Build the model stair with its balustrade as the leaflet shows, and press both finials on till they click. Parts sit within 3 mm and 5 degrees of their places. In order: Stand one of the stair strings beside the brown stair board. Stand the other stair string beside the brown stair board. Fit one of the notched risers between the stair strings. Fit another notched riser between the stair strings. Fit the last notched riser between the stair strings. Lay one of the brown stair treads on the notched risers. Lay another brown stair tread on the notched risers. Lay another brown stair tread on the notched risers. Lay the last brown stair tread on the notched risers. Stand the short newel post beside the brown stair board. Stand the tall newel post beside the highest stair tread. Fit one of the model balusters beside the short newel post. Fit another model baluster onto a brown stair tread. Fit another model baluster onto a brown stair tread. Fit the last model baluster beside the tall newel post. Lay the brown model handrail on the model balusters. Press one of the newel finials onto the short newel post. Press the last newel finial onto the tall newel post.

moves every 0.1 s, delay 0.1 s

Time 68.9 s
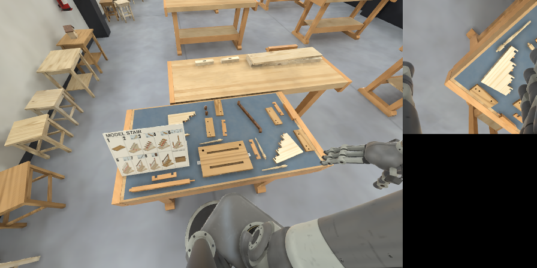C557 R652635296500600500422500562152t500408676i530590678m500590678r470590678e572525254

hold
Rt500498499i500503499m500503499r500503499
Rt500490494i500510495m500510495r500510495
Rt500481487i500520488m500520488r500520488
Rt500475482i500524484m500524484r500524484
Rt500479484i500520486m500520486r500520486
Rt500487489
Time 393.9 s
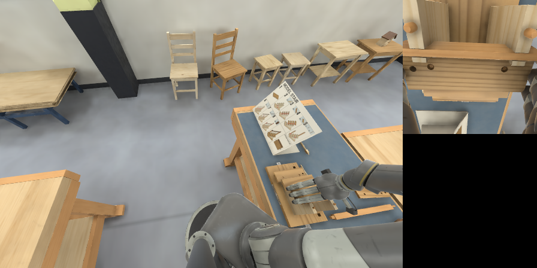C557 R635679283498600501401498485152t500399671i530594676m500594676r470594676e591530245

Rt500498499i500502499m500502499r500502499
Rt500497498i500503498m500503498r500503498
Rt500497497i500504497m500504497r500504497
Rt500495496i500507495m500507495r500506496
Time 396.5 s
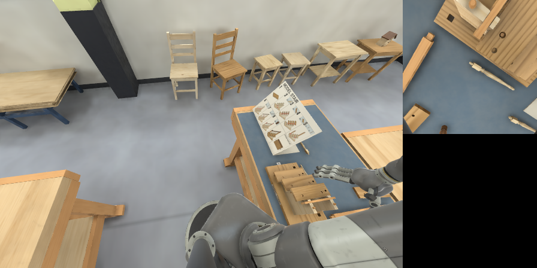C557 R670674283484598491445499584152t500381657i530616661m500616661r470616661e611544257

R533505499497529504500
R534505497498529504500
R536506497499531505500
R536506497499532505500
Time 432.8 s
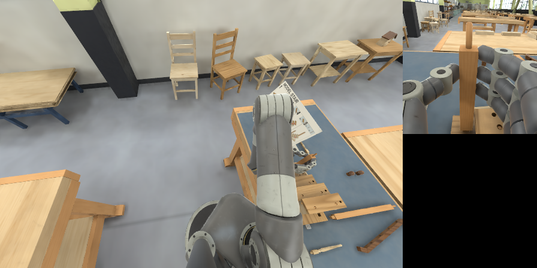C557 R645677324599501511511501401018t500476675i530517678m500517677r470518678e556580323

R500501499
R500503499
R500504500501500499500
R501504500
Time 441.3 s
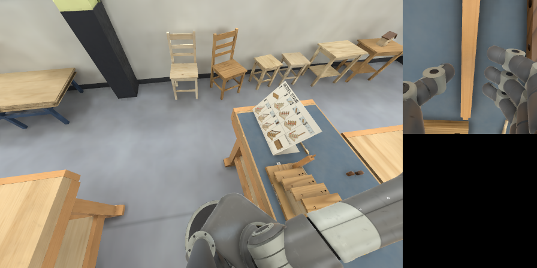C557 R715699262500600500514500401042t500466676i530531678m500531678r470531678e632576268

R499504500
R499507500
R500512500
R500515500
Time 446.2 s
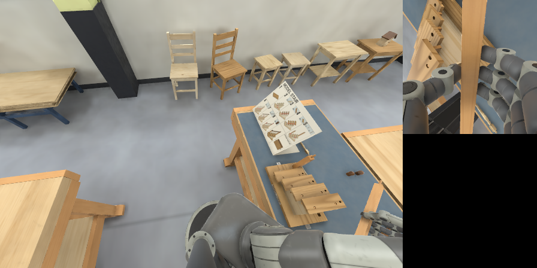C557 R672665254460578549562562452018t500478675i530519678m500519677r470519678e622550231

R480485503522492497500
R483485503522493495500
R485483503522494493500
R486481503523495492500
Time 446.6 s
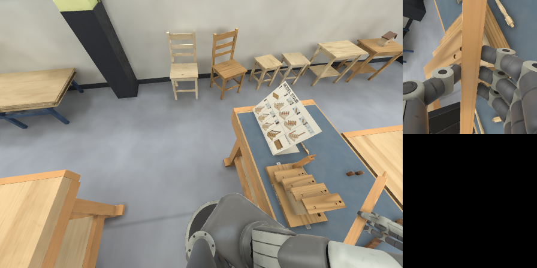C557 R664658255459562566571568481018t500478675i530519678m500519677r470519678e619549220

R487481503524496490500
R490483502524498489500
R492488501523499488500
R493495501522500486500
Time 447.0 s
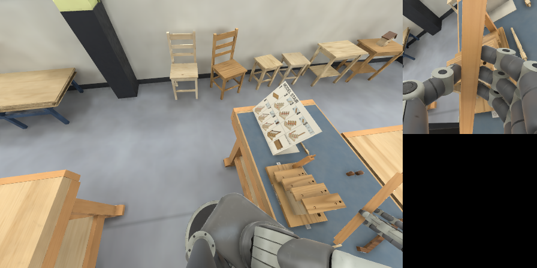C557 R659650257464542583582557507018t500478675i530519678m500519677r470519678e616550209

R495502500521502485500
R497508499520503485500
R499512497518504485500
R500514497517505485500
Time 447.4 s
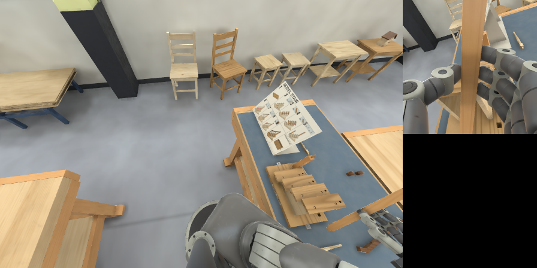C557 R657651257474522594593531519018t500478675i530519678m500519677r470519678e618557196

R500515497515506486500
R500515496512506487500t500526489i500484494m500485495
R501518497509505489500
R500521498507504492500
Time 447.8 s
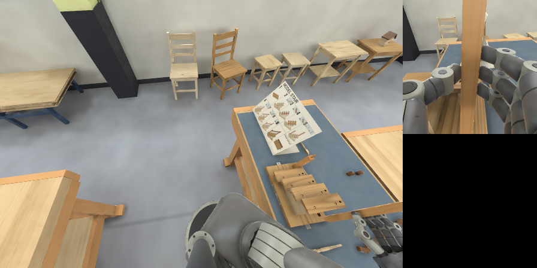C557 R658657256484506599599507515018t500478675i530519678m500519677r470519678e619569184

R501521499505503495500
R501518500
R500513501
R499509501
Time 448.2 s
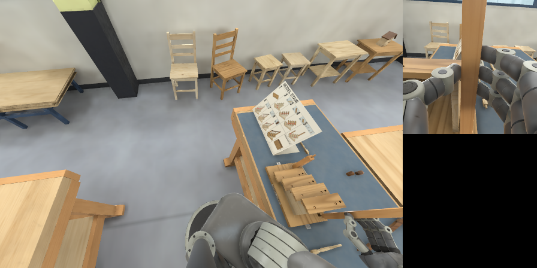C557 R658666255488500599599500512018t500478675i530519678m500519678r470519678e622578180

hold
hold
hold
hold
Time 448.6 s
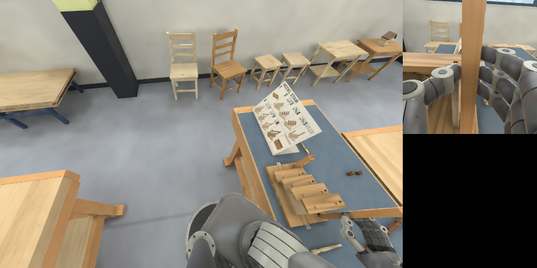C557 R658668256488501599599500512018t500478675i530519678m500519678r470519678e622579180

R498501498502500498500
R496502496505500496500
R495502495506500496500
R494502496506500496500
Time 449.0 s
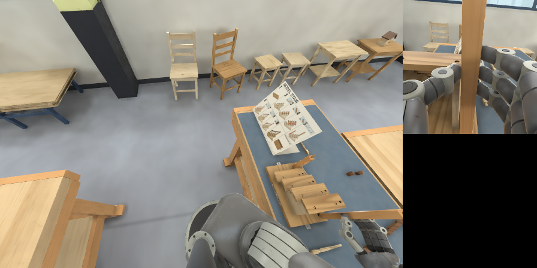C557 R657668254488497599599496512018t500478675i530519678m500519678r470519678e621583176

R494503496506500496500
R494503495506500496500
R495504495505500496500
R496504495504500497500
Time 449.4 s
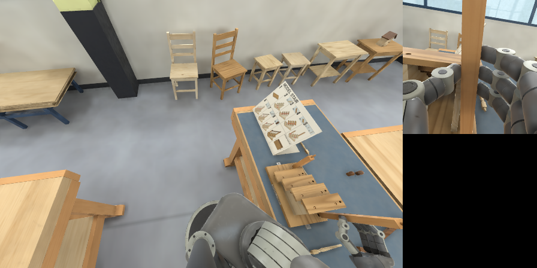C557 R654669252488489599599488511018t500478675i530519678m500519678r470519678e620590171

R498503497503500498500
R499503499
R499503501
R499503501
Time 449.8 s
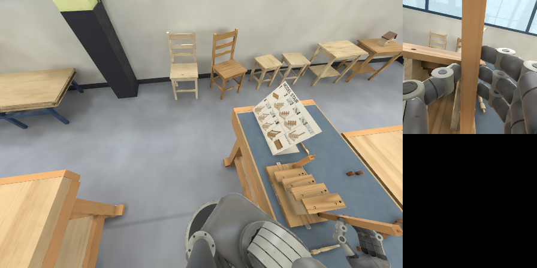C557 R653671251487486598598485511018t500478675i530519678m500519678r470519678e620593169

hold
hold
hold
R501502501
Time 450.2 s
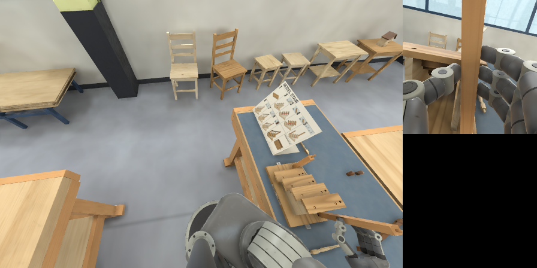C557 R653671251487485598598485511018t500478675i530519678m500519678r470519678e620593169

R501502500499499501500
R499503498
R497503496
R495502494
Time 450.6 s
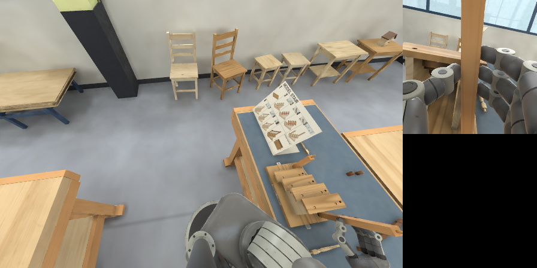C557 R653671250487486598598486511018t500478675i530519678m500519678r470520678e620593169

R495502494
R496502494t500525489m500484494r500482493
R496501495
R498500498498500502500
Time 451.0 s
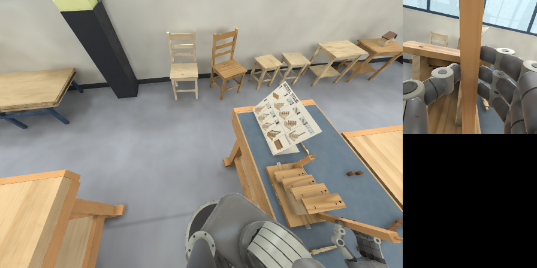C557 R651672248487486598598485511018t500478675i530518677m500519678r470520679e618593167

R501499502497500503500
R506499508494500505500i500487495r500481492
R509499512492500506500
R509499513493500506500
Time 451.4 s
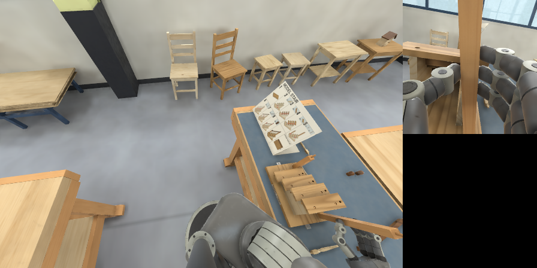C557 R654672251487491599599491512018t500478675i530518677m500519678r470520678e620589172

R509499512494500505500
R509499512494500505500
R508500512494500504500
R505500507496500502500
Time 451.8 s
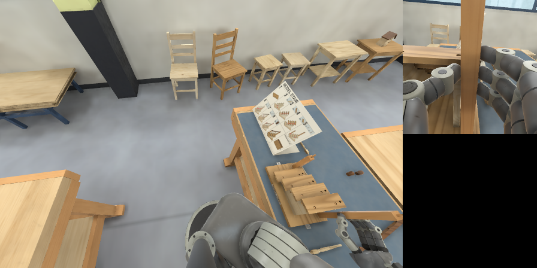C557 R657672256488499599599499512018t500478675i530519677m500519678r470519678e624584178

R501499502
hold
hold
hold
R500501501
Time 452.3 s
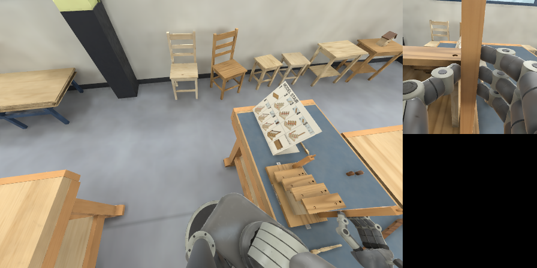C557 R658672257488500599599500512018t500478675i530519678m500519678r470519678e624583179

R500502501
R500503501
R499503500
R499503500501500500500
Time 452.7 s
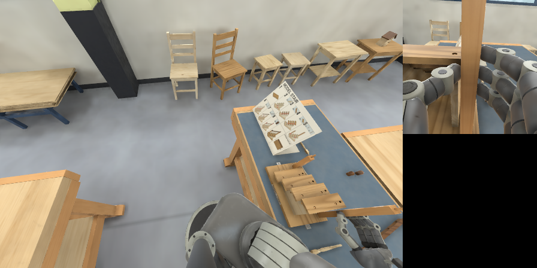C557 R658673257488500599599500512018t500478675i530519678m500519678r470519678e624584179

R500503500
hold
hold
hold
Rt500513495i500492497m500492497r500492497
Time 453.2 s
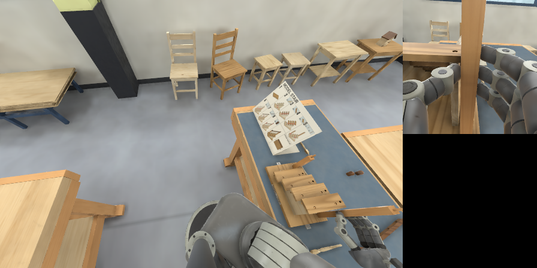C557 R658674257488500599599500512018t500478675i530519678m500519678r470519678e625585179

Rt500499500i500499500m500499500r500499500
Rt500499500i500501500m500501500r500501500
Rt500498500i500503500m500503500r500503500
Rt500498500i500504500m500504500r500504500
Rt500492500i500509500m500509500r500509500
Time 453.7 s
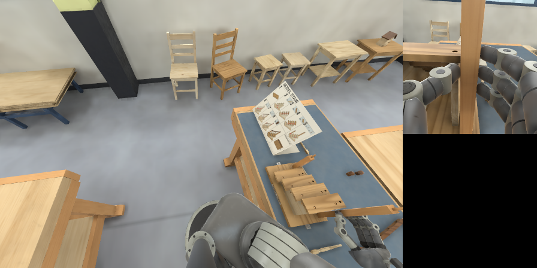C557 R658674257488500599599500512024t500475676i530522678m500522678r470522678e625585179

Rt500491500r500509500
Rt500494500
Ri500503500m500503500r500503500
hold
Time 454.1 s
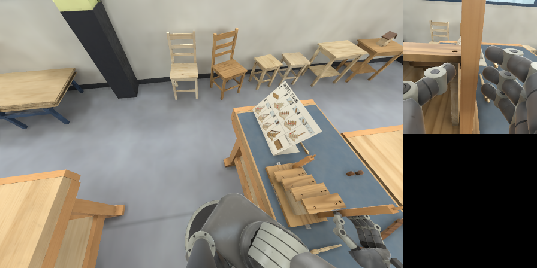C557 R658674257488500599599500512039t500468676i530530678m500530678r470530678e625585179

hold
hold
hold
hold
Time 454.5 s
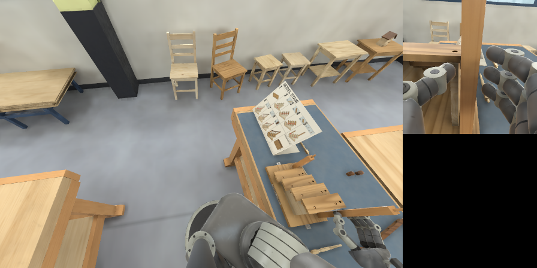C557 R658674257488500599599500512039t500468676i530530678m500530678r470530678e625585179

R500500496
R501500489
R502500481
R502500476
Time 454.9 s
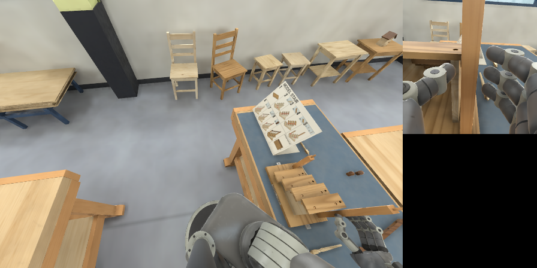C557 R658674252488500599599500512039t500468676i530530678m500530678r470530678e623585177

R502500480
R502500487
R501501494500500500500
hold
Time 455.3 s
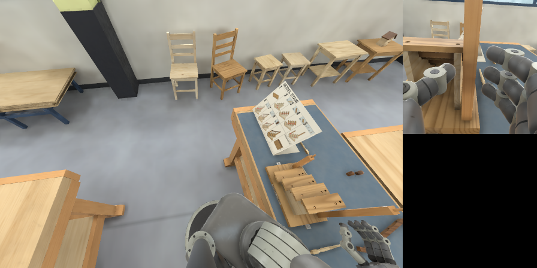C557 R659674246488500599599500512039t500468676i530530678m500530678r470530678e622586174

hold
hold
hold
Rt500494502i500510503m500506502r500510503
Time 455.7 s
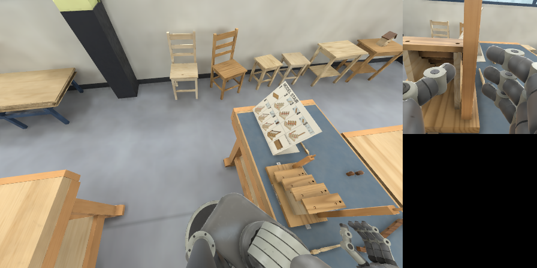C557 R659674246488500599599500512039t500468676i530530678m500530678r470530678e622587174

Rt500476506i500532506m500524505r500528504
Rt500458505i500566496m500543504r500566496
Rt500446498i500574483m500545499r500575484
Rt500461496m500539495r500557481
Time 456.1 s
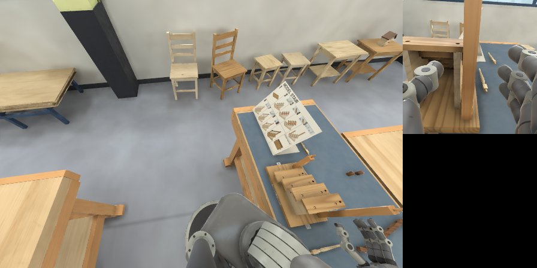C557 R659674246488500599599500512112t500432682i530589678m500568683r470589678e622587174

Rt500477495r500527486
Rt500488496i500516489m500511497r500515489
Ri500512490r500511491
Rt500499499m500498500
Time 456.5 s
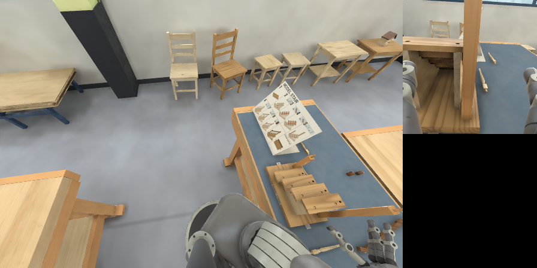C557 R659674246488500599599500512152t500409677i530620661m500590678r470621661e622587174

R500500500498500500500t500510499m500490500
R500500499496500499500m500488500
R501502498493500499500t500510499i500501500m500489499
R502503497489500499500t500508499m500490499
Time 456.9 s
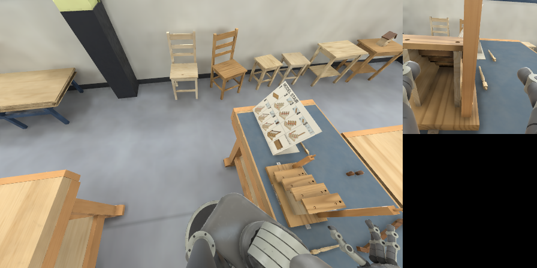C557 R659674246488506599599500512136t500419676i530625656m500578678r470624657e622583176

R502504496485500498500t500508500m500489500
R502504495481500497500t500507500m500488500
R503505495479500497500t500507500m500488500
R503505495479500497500t500507500m500488500
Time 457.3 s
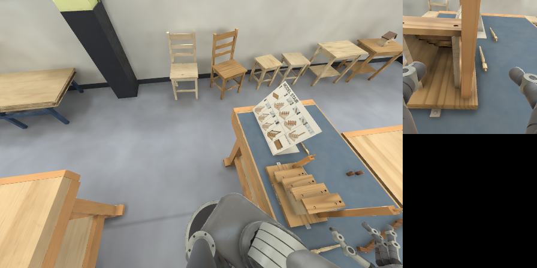C557 R661677243489532594599500512114t500427676i530625657m500564678r470625657e620569185

R503505495479500497500t500507499m500488500
R503505495479500498500t500508499m500488500
R503505496479501498500t500509500m500488498
R503506496479503498500t500509500m500488492
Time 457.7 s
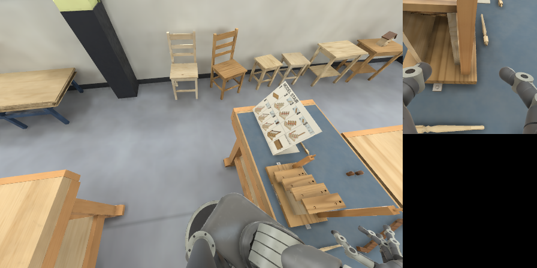C557 R662680241491560580599500511091t500436676i530625657m500550678r470625657e617555199

R502506496480505498500t500510500m500488487
R502505497481507499500t500510500m500488485
R502504497482509500500t500510500m500489489
R501504497483510500500t500510497m500489495
